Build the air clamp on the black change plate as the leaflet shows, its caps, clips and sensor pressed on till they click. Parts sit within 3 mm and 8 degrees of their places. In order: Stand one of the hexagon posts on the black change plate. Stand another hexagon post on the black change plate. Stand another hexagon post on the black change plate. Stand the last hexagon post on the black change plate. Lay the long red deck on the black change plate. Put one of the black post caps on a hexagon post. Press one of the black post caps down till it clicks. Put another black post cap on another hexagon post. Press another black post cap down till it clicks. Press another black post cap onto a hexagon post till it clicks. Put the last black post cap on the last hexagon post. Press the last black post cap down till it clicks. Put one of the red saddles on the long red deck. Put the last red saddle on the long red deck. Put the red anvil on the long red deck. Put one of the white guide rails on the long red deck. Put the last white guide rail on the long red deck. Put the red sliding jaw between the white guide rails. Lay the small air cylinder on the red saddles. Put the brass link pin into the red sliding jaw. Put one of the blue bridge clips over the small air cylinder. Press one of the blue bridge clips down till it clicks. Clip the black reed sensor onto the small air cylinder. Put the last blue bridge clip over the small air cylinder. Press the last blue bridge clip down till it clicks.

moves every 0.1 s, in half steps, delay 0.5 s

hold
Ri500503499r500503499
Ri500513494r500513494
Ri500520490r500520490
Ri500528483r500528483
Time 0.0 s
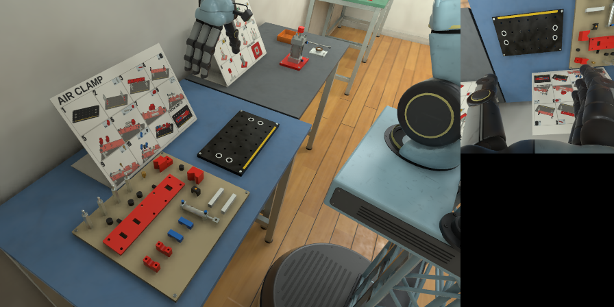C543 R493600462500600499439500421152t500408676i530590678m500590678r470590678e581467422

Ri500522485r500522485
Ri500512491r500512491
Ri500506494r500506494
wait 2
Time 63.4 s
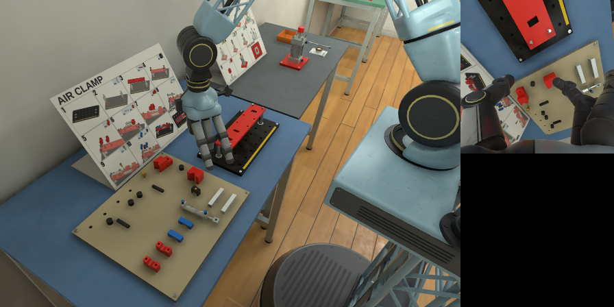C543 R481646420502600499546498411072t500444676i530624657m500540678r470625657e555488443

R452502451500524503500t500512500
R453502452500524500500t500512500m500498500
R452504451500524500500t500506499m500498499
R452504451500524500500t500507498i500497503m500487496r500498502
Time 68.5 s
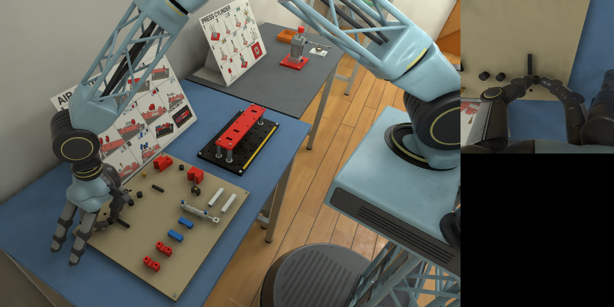C543 R427667365501600500450501413012t500479675i530623659m500514677r470623659e505518398

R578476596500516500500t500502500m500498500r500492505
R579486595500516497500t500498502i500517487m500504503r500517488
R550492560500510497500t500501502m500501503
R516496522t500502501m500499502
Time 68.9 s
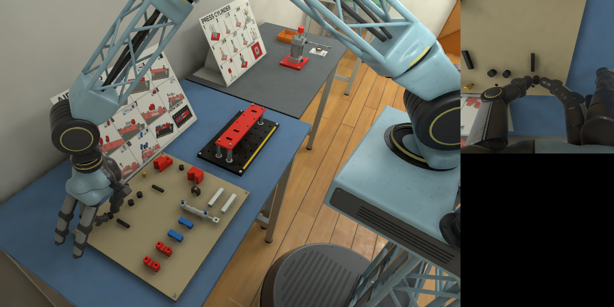C543 R429660367500600501449501414009t500480675i530613666m500513677r470613666e509513399

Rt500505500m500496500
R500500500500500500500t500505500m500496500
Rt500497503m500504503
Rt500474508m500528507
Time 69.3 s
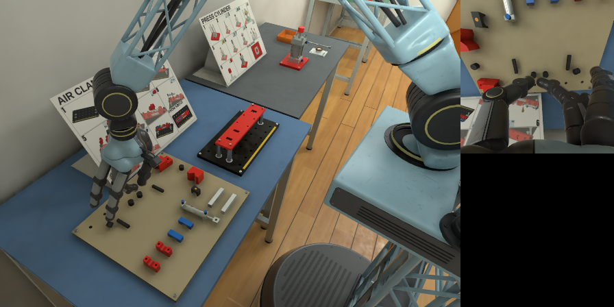C543 R447654389500600501439500421005t500482675i530614665m500510677r470614666e523498410

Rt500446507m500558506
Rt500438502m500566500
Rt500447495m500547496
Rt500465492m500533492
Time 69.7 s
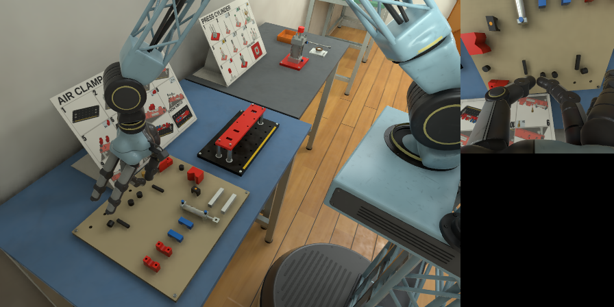C543 R448653390500600500438500421000t500486676i530624657m500508678r470624657e523498410

hold
Rt500489495
Rt500495497m500503498
R498500496500504500500t500501498m500497499
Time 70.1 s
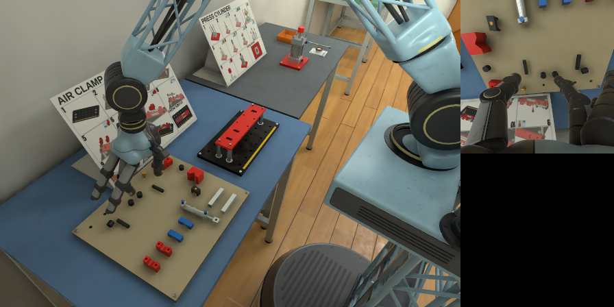C543 R448653390500600500438500421109t500435685i530624657m500567685r470624657e523498410

R495500494500508500500t500506499m500493500
R494502491500512500500t500509500m500491500
R493502490500514500500t500510500m500490500
R490502487500516500500t500509499m500490499
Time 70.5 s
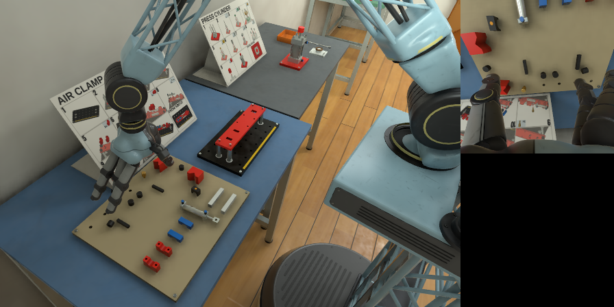C543 R447653390500600500438500421152t500410677i530624657m500590679r470624657e523498410

R489502484500518500500t500508499m500489499
R489502484500520500500t500506499m500489499
R491502486500520500500t500506500m500489500
R491502486500518500500t500507500m500489500
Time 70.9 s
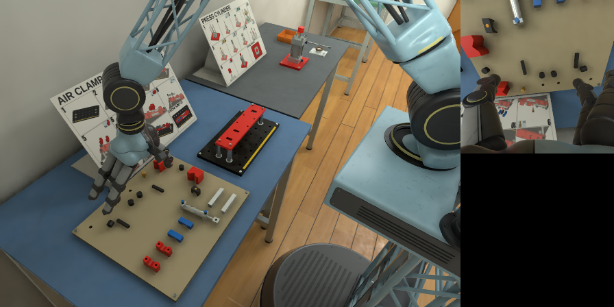C543 R447654388500600500434500425144t500415676i530624657m500583679r470624657e522499409

R489502484500518500500t500508500m500489501
R488502486500518500500t500508500m500489501
R488502486499518502500t500509500m500489500
R489502484499520502500t500509500m500489497
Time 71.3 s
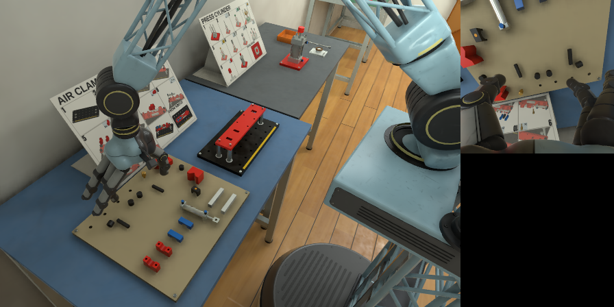C543 R444654385500600500424500435120t500425676i530624657m500569678r470624657e520500405

R491502486500520500500t500509500m500489492
R491502486500518500500t500509500m500489488
R491502486500518500500t500509500m500489485
R489502484500518500500t500509500m500490489
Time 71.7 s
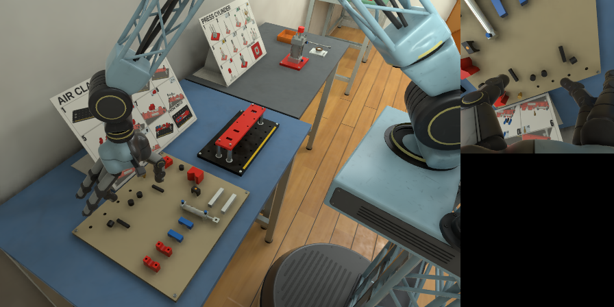C543 R442655382501600500415501448097t500434676i530624657m500554678r470624657e518501400

R489502484502518501500t500509496m500490494
R490502487502520501500t500511490m500490498
R489502484500520500500t500511486m500495500
R490502487500518500500t500511485m500495500
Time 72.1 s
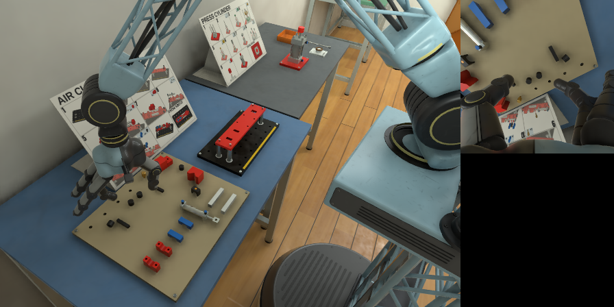C543 R440655379500600500409500459075t500442676i530624657m500541671r470624657e517502398

R490502487500518500500t500510490m500497500
R490502483499518502500t500508495
R489502484499518502500t500507499
R490502487500520500500t500506500
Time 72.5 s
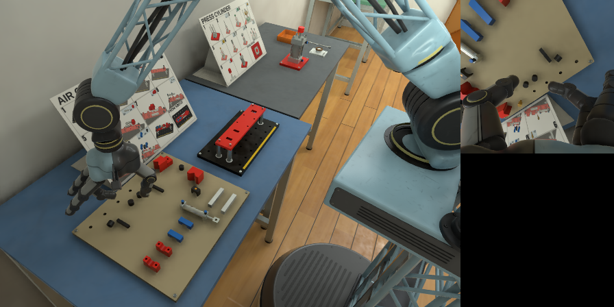C543 R437656375500600501404500473051t500454673i530624657m500528660r470624657e515503393

R491502486500520500500t500506501
R489502484500518500500t500503500i500499501m500498499r500499501
R489502484500518500500t500499500i500501500m500499500r500500499
R489502484500520500500t500501500
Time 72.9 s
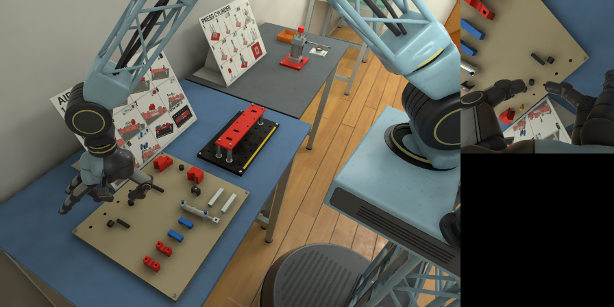C543 R435656372500600500401500487033t500467658i530624657m500524660r470624657e514504389

R490502487500520500500t500501499i500499501m500498499r500499500
R491504486499518502500t500502500i500499501m500501500r500501499
R491504486499518502500i500499500r500501500
R491504488500518500500i500501499
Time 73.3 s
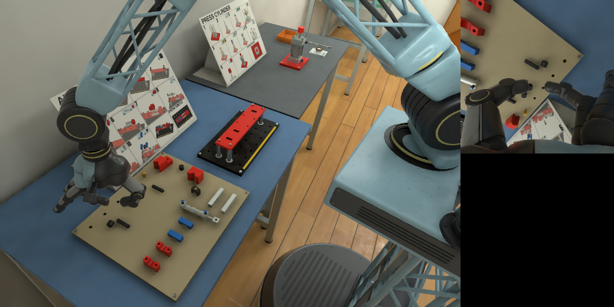C543 R432657369500600500400500502026t500473658i530624657m500523660r470624657e513505385

R491506488500516500500i500501499
R493508490500512500500
R496510495500508500500
R498510496
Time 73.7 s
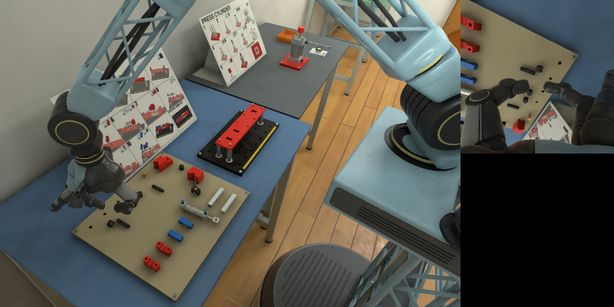C543 R430658366500600500401500517024t500474657i530624657m500522659r470623657e511507382

R498510499
R498508499
R500506500
R500504500
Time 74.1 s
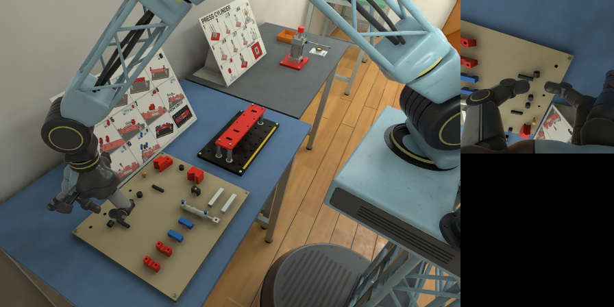C543 R428659363501600500404501529025t500474658i530625657m500523660r470625657e510509379

R500504500
hold
R500502500
hold
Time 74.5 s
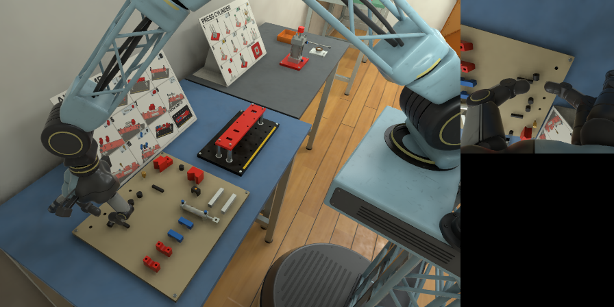C543 R428662363501600500405501530025t500474658i530625657m500523660r470625657e509511378

R500502500
hold
hold
hold
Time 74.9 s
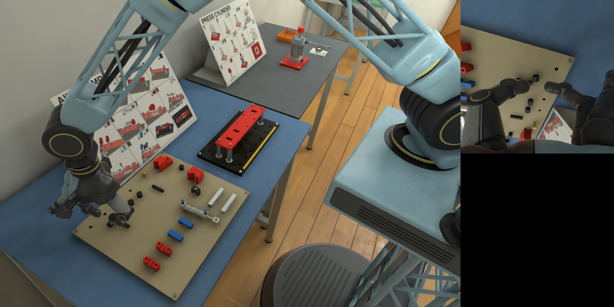C543 R428662363500600500405500530025t500474658i530625657m500523660r470625657e508511378

R503500500
R503506500
R502510501
R503510502
R503510502502498501500
R503510502
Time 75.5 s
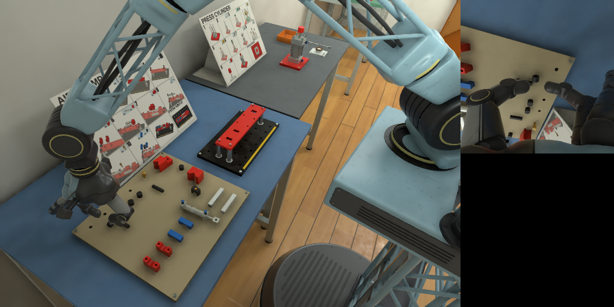C543 R428663363500600500405500530025t500474658i530625657m500523660r470625657e508511378

R502512501
R502512501
R500510500
R500510500
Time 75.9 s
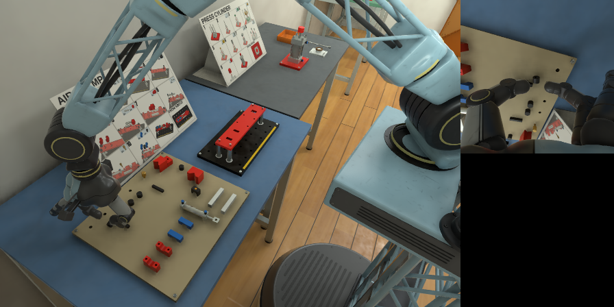C543 R428664363500600500405500530025t500474658i530625657m500523660r470625657e508512378

R500510500
R500510500
R502510501
R502510501
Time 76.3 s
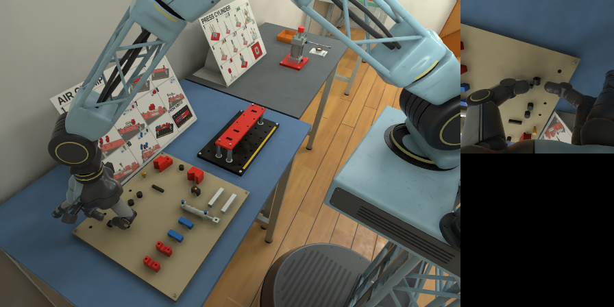C543 R428667363500600501404500529025t500474658i530625657m500523660r470625657e507513377

R500508500
R500506500
hold
R502502501
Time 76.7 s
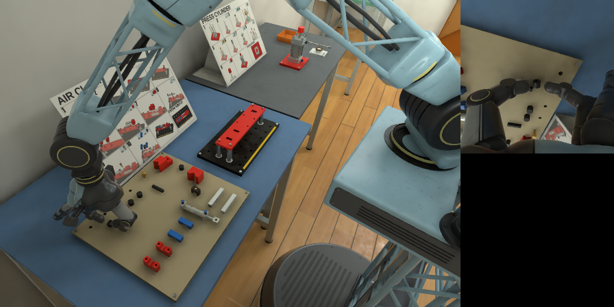C543 R428669363500600501404500529025t500474658i530625657m500523660r470625657e506515377

R500504500
R500506500
R500504500
R500500500
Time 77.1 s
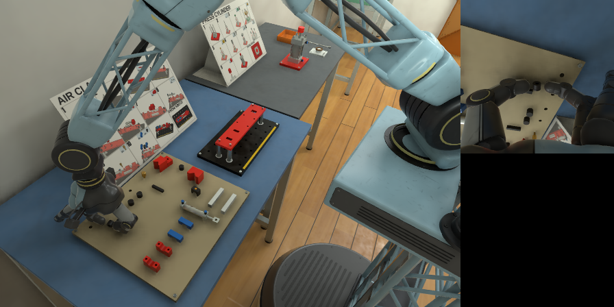C543 R428671363500600501404500529025t500474658i530625657m500523660r470625657e505516377

hold
hold
hold
hold
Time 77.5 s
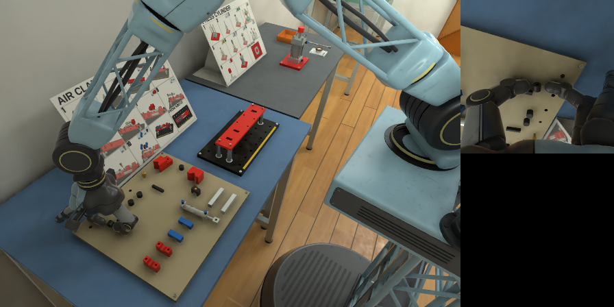C543 R429672363500600501404500529025t500475657i530625657m500523660r470625657e505517377

Rt500500501
Rt500502500m500498500
Rt500505500m500496500
Rm500496500
Rm500496500
R500500503t500503500m500496500
Rt500503500m500496500
Rt500503500m500496500
Rt500504500m500496500
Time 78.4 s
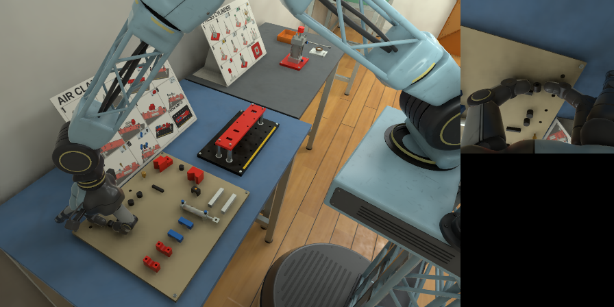C543 R429672363500600500404500529019t500478658i530625657m500520660r470625657e505517377

Rt500500499i500499501m500499499
Rt500501498i500495505m500497498r500497502
R500502500t500501498i500493506m500496497r500493506
Rt500502499i500493506m500497499r500493506
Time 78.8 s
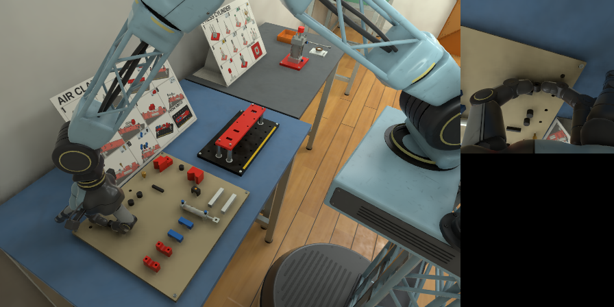C543 R429672363500600501404500529012t500480658i530625657m500516660r470625657e505517377

Ri500493505m500497499r500492506
Ri500494505m500498500r500493505
Rt500501500i500495504
R500498500i500496503r500496503
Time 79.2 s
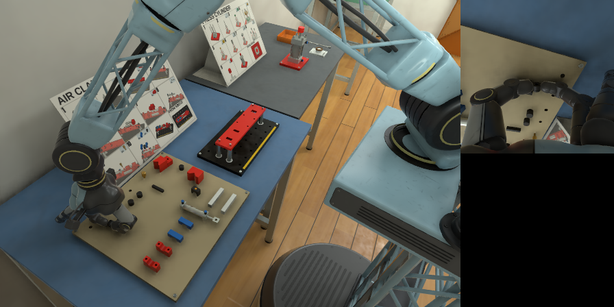C543 R428672363500600501404500529011t500480657i530621660m500515659r470621660e505517377

R500492500i500501499
R500484500
R500480500t500502500i500501499m500497499
R502482501
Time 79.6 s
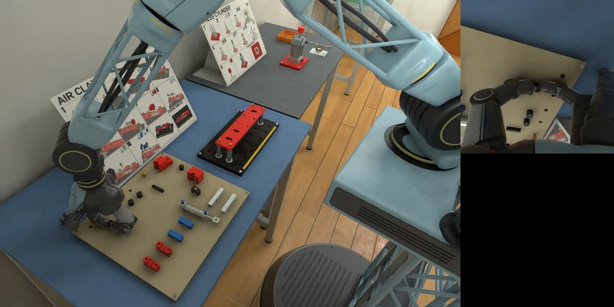C543 R428672363500600501404500529011t500481657i530614666m500515660r470613666e505517377

R502482501i500498501
R500480500t500502499i500497501
R500478500
R503480500500494500500
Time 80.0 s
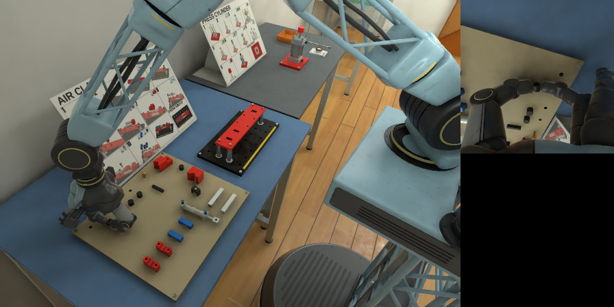C543 R428670363500600501404500529011t500480658i530614666m500515660r470610668e506515377

R504486501500468500500
R508492503500444500500
R508498506500434500500
R509500504500430500500
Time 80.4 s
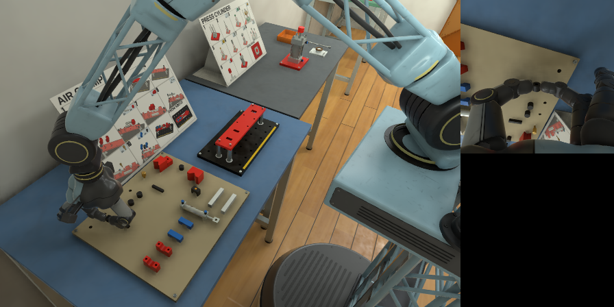C543 R428665363500600501404500529011t500481658i530610667m500515660r470610668e508512377

R509500504500430500500i500499501m500497499
R509500504501432498500t500503499i500498502m500496499r500499500
R510502503501432498500i500497503m500495498r500498501
R509502502500432500500t500504498i500495504r500496502
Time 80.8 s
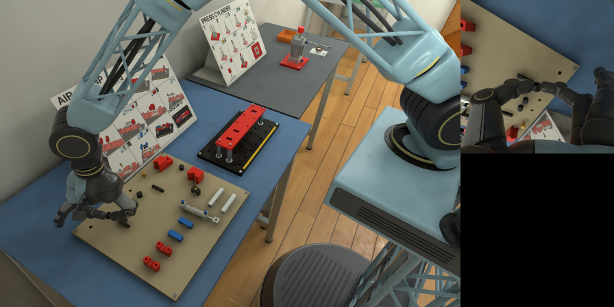C543 R430663363499600500400499494011t500481658i530610667m500515660r470610668e509511383

R509502504500432500500i500493504r500494504
R509502504500438500500i500496502r500493504
R512508504500462500500i500497501
R514512505i500497501
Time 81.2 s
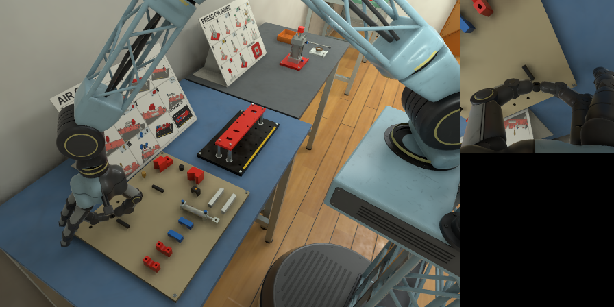C543 R431663364500600501414500449010t500481658i530609668m500515660r470609669e509511389

R509510504
R502504501t500502499i500501500m500496498r500501499
R500502500i500505498m500497498r500504498
R500500500500500500500i500506497r500506497
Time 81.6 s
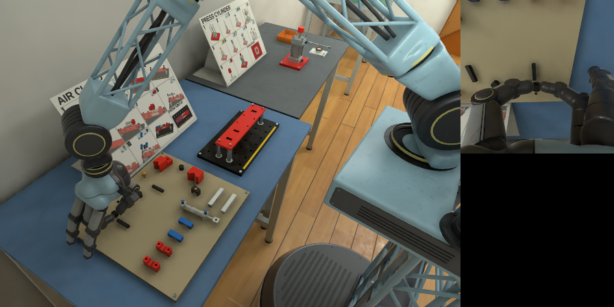C543 R434664365499600500448500414010t500481658i530603672m500515660r470602673e509512397

R500500500i500505497r500506497
Ri500504497r500504497
hold
hold
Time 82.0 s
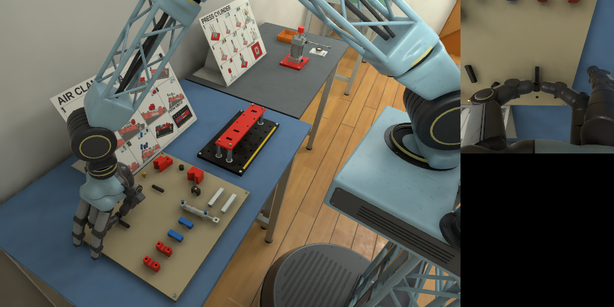C543 R435666365499600500448500414010t500481658i530603672m500515660r470603672e509512397

R502500501497500500500
R502502501492500504500
R500506503487500508500
R500508503i500501499r500501500
